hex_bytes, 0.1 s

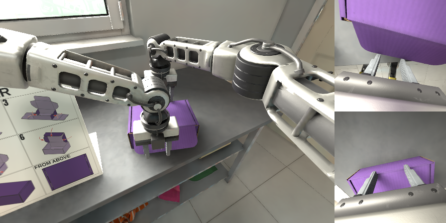R -25 338 482, -1 100 7, 99 0 16, 70. L -28 377 259, 0 100 1, 99 0 17, 51. Base. Head -9 40. Camera 432, 0 64 77, 100 0 0

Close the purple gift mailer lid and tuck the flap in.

8008008008008008005C383D7FF81F8008008008A6800800800800800
